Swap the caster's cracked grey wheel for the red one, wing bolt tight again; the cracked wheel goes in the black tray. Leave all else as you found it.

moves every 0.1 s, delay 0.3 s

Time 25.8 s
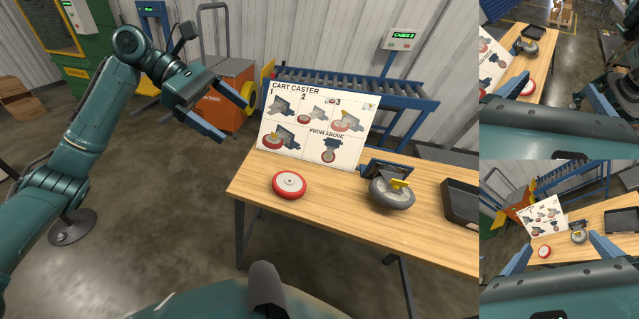C542 R606523293510551585594523475110e620535184 L495547333582551474465508407110e413569307 E506542

B503471499
B504469499
B504468499
B504467499
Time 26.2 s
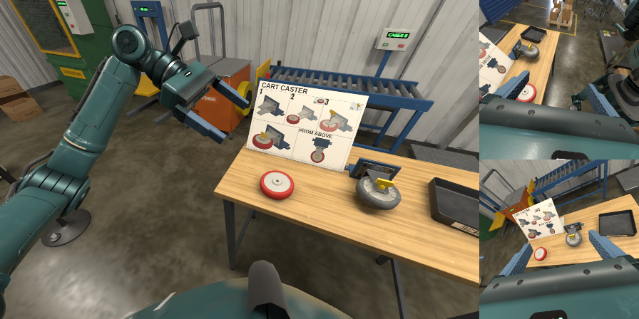C542 R606523293510551585594523475110e620535184 L495547333582551474465508407110e414569307 E506542

B504466499
B504464499
B504463499
B504462499
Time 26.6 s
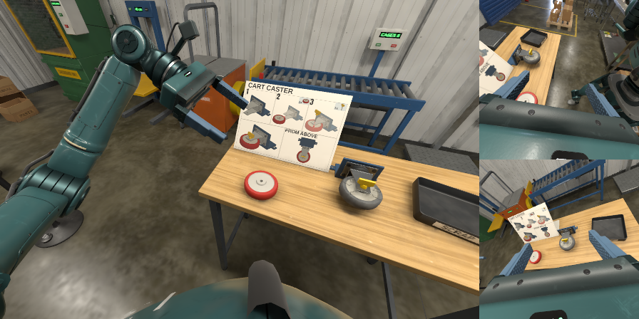C542 R606523293510551585594523475110e620535184 L495547333582551474465508407110e414569307 E506542

B504462498
B504462498
B505461499
B505461499
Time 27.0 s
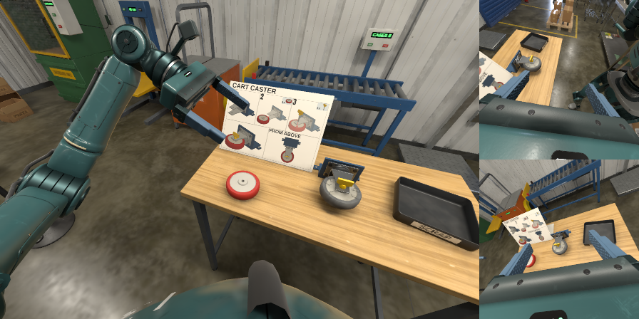C542 R606523293510551585594523475110e618535184 L495547333582551474465508407110e412569307 E506542

B505461499
B504461499
B504461499
B504462498
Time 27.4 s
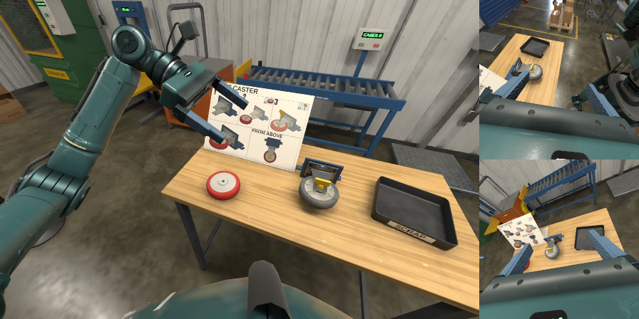C542 R606523293510551585594523475110e618535184 L495547333582551474465508407110e412569307 E506542

B504462498
B504463499
B504465499
B504466499
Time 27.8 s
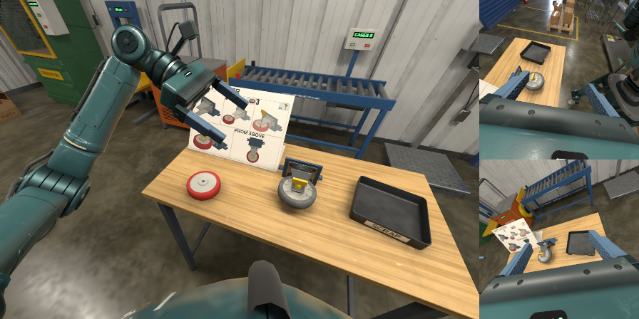C542 R606523293510551585594523475110e620535184 L495547333582551474465508407110e414569307 E506542

B504467499
B504468499
B504470499
B503473499
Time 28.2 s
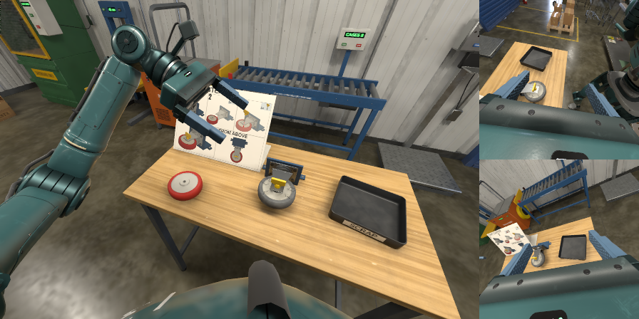C542 R606523293510551585594523475110e618535184 L495547333582551474465508407110e412569307 E506542

B503474499
B503476499
B502478499
B502480499
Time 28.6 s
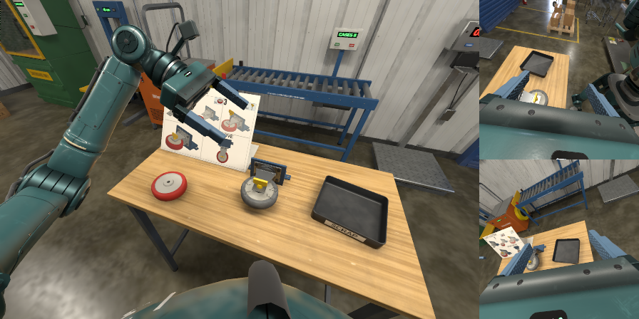C542 R606523293510551585594523475110e618535184 L495547333582551474465508407110e412569307 E506542

B502483500
B502485500
B502488500
B501490499
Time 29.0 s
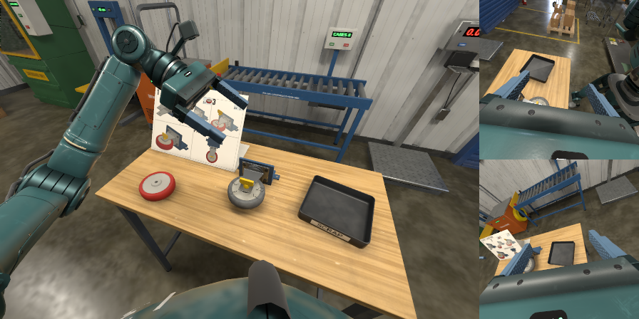C542 R606523293510551585594524475110e618535184 L495547333582551474465508407110e412569307 E506542

B501493499
B500495500
hold
hold
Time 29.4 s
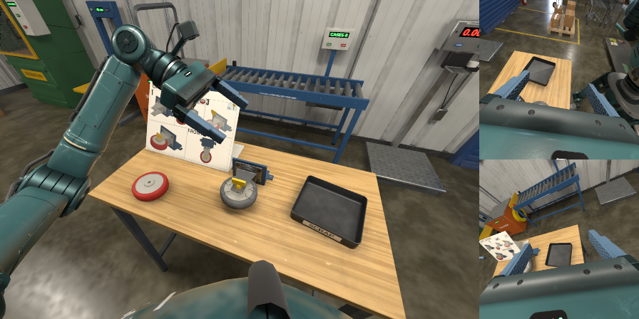C542 R606523293510551585594523475110e618535184 L495547333582551474465508407110e412569307 E506542

hold
hold
hold
R495501503499498499460 L495502508506499502470
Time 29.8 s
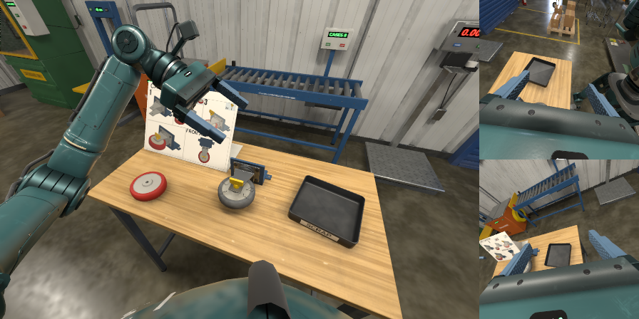C542 R606523293510551585594523475110e618535184 L495547333582551474465508407110e412569307 E506542

R489502506498497499460 L490503517512497504500
R487502508498496499460 L488504520514496505500
R487502507498496499460 L488504519514496505500
R487503507498496499462 L488503519514497505500
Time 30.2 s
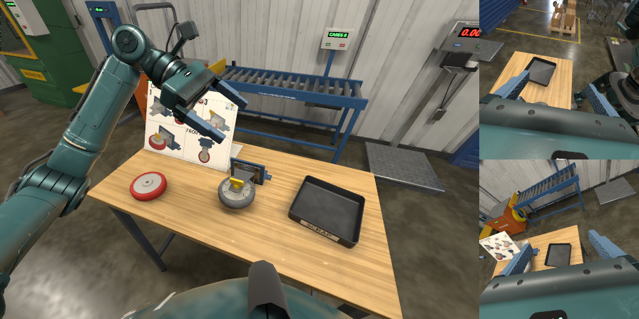C542 R606523293509552585594523476106e619534185 L494547335581553476465511407110e411568307 E506542

R487503507498496499500 L489503520514497505500
R488502507498496499500 L488504520514496506500
R488502507498496498500 L488503520515496505500
R488502507498496498500 L488502519515497505500
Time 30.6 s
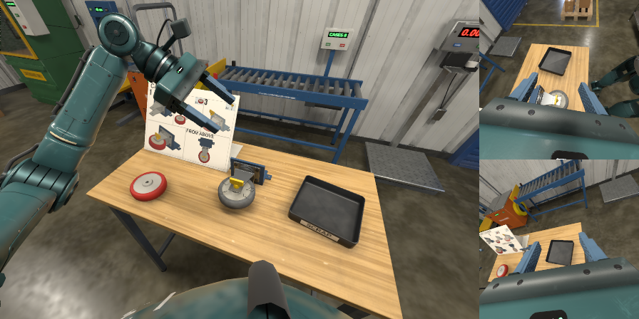C542 R599525297504555584596520482065e623532192 L488548344577563495469530410080e407564307 E506542

R487502507498496499500 L488503519514497505500
R487502507498496499500 L488502520514496505500
R487502507497496499500 L488502520514496505500
R488502507498496499500 L488502520514496505500
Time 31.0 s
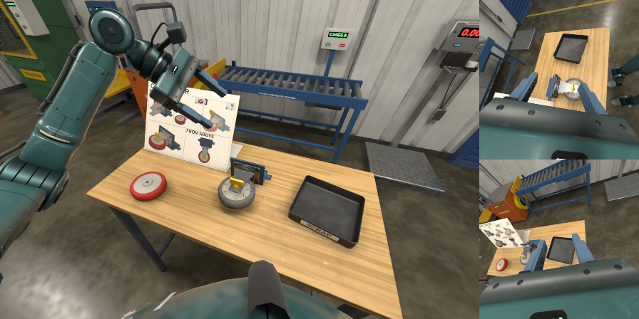C542 R594526299501557582598517486050e625531197 L484550352572568511470545416080e405562306 E506542

R488502507498496499500 L488502520514496505500
R488502507498496499500 L488502519514497505500
R488502507498496499500 L488502519514497505500
R487503507498496499500 L489501517513497504500
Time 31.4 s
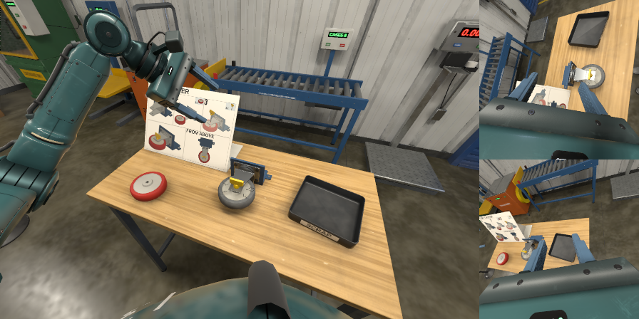C542 R588527303497560580599515493050e630532209 L478551362565569533471562427080e401562304 E506542

R487503507498496498500 L491500514511497504500
R488502507498496498500 L491501514510497504500
R489502507498496499500 L491501514510498504500
R488503507497496499500 L491500513511498504500
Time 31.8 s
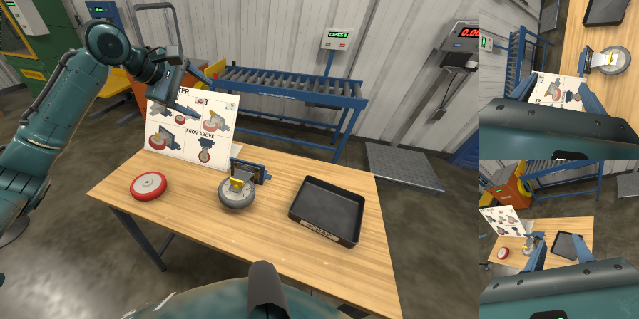C542 R582528306493563578599513498050e633535223 L472551370558565549469573440080e398562302 E506542

R488504506497496499500 L492500512511498505500
R488504506498496499500 L492500512511499505500
R488504506498496498500 L492500511511499505500
R488504506498496498500 L491500511511499506500
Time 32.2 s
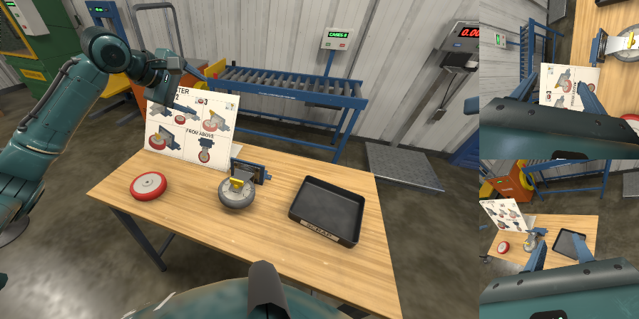C542 R578529309490565575599511503050e633538234 L469551375553561560466579449080e397563301 E506542

R488504507498496498500 L491500511511499506500
R488504507498496498500 L492499510512499506500
R489505506498496499500 L493499509512500506500
R489506505498496499500 L493499509511500507500
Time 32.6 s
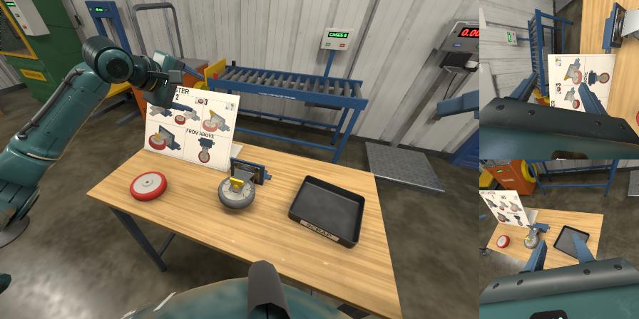C542 R572531312487568572599509510050e631540247 L465551381546553571459584464080e395564298 E506542

R489506505498496498500 L493500509511500507500
R489505506498496498500 L493500509511500507500
R489506506497496498500 L493499508512500508500
R489506506498496498500 L494498507512500508500
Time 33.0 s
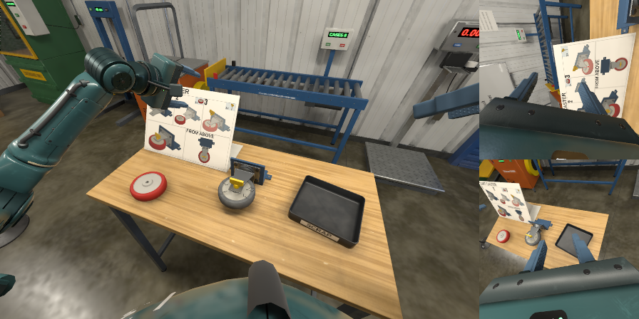C542 R567533314484571568598507516050e629541255 L462551385541544580450584479080e393566296 E506542

R489507506498496499500 L494499506512501509500
R490507505498497499500 L494499505511501509500
R490506505498497498500 L495499505510501509500
R494503503 L497499503507501506500
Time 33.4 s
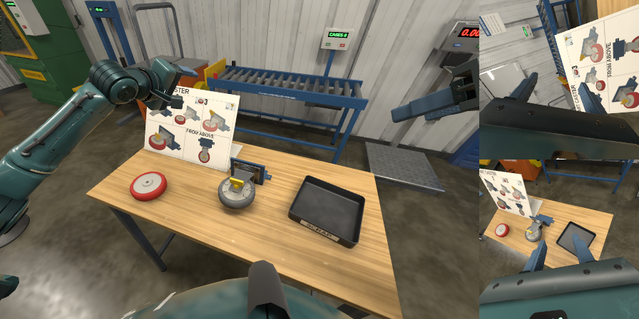C542 R562536317482574565598505522050e626542262 L459550388536534587440580494080e391567294 E506542

R498501501
hold
hold
R496503503499498499500 L498499502505500504500
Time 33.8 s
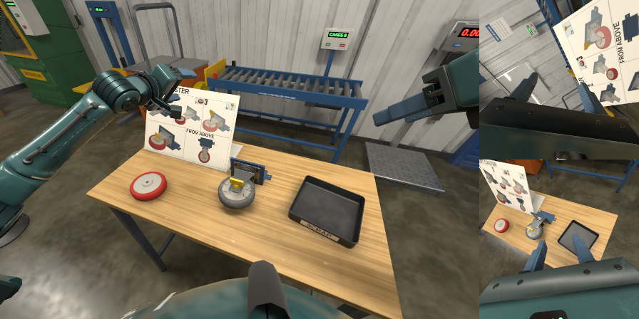C542 R558538319481576562597503525050e625542265 L457550390534527590432573504080e390568293 E506542

R491507505498496498500 L496499503510501509500
R489508505498496498500 L495499503512502511500e493498494
R490508505498496498500 L495499503512502511500
R491508505498496498500 L496498502512502512500
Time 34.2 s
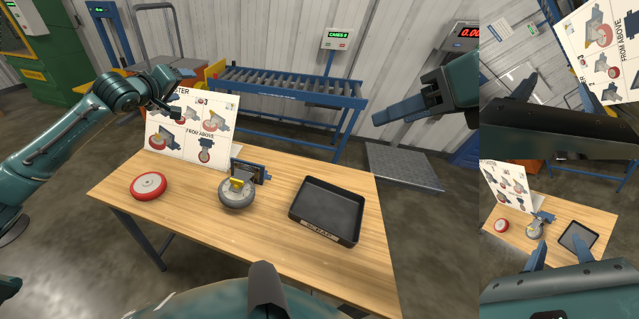C542 R557539319481577561596503527050e623543267 L456550390533523591428569508080e389568292 E506542

R490509505497496498500 L496499501511502513500
R490509505497496498500 L496498500511502513500
R491509505498496498500 L497497500512502513500
R491509504498496498500 L498498499512503514500
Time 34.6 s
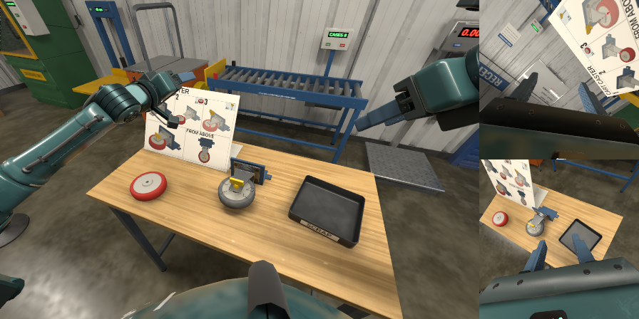C542 R553542321479579558595501532050e621543271 L455549391533514593419555521080e387568290 E506542

R491509504498496498500 L498498498511503514500
R491510505498497498500 L498498497511503514500
R490510505498497498500 L499498496511503515500
R491510504498496498500 L498499496511502515500
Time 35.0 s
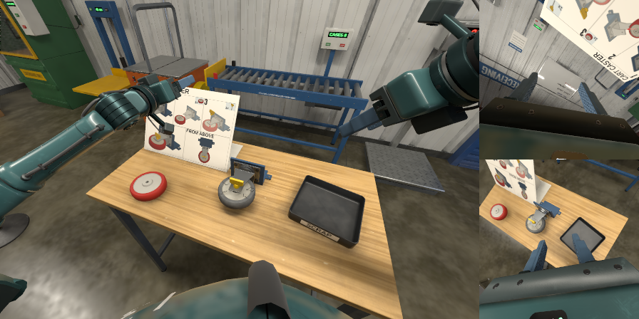C542 R548546324478582553592499539050e618545276 L453548391535504594410529532080e385567287 E506542

R491509504498496498500 L499499496510503514500
R491509505498496498500 L499500496510503513500
R491510505498496498500 L498500497510503513500
R491510504498496498500 L498501496509503514500
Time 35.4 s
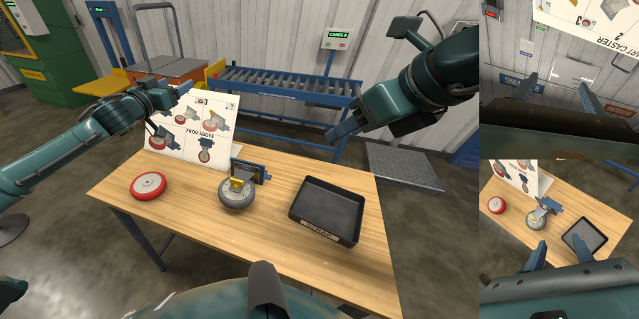C542 R544551326478584549590498544050e615546279 L452547389539496592408501539080e382566284 E506542

R491509504498496498500 L498500496509503514500
R491509504498496498500 L498501496509504513500
R490510505498496498500 L498503496508504513500
R490510505498497498500 L498503495508503513500
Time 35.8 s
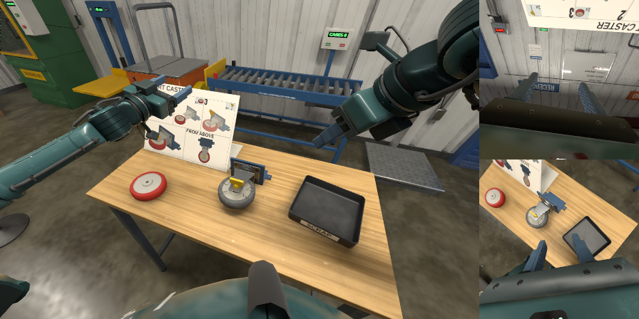C542 R540555328478587545587496549050e612548283 L452547388544492589412476541080e380564282 E506542

R491509504498497498500 L498502495508503513500
R491509504498496498500 L497504495508504513500
R491509505498496498500 L497504495508505513500
R491510505498496498500 L496505496507504513500
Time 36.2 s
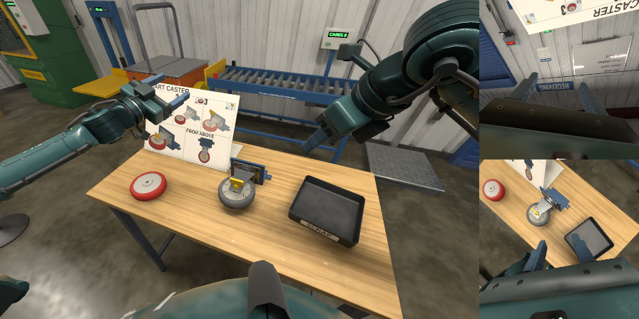C542 R536559330479589541584495554050e608549286 L451548386551491586422454541080e378562279 E506542

R491510504498496498500 L497505495507504513500
R491510504498496498500 L497506494507504513500
R491509505498496498500 L496507495507504512500
R491509505498496498500 L496507495506505512500
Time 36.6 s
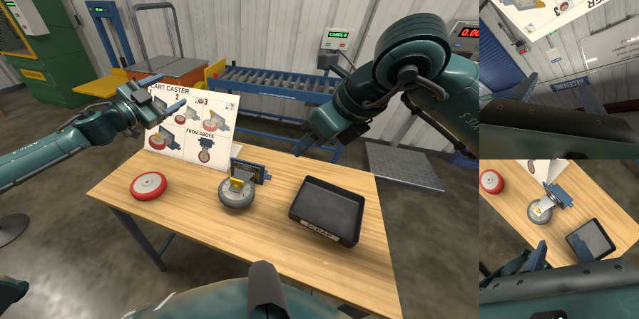C542 R533563332479590537581494559050e606550288 L450550384557492582434436540080e376560278 E506542

R491510504498496498500 L496508495506505513500
R491509504498496498500 L496507495506504513500
R491509505498497498500 L495508495506504513500
R491509504498496498500 L495509495505505512500
